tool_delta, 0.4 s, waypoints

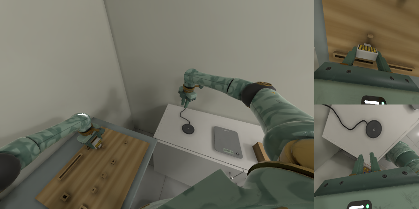R 185 476 529, -1 100 0, 49 1 -87, 20. L -378 610 328, 0 100 0, -33 0 -94, 55. Base. Camera 1525, 0 67 74, 100 0 0

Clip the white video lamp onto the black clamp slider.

R500500500 L497509492500500500490 B500500500
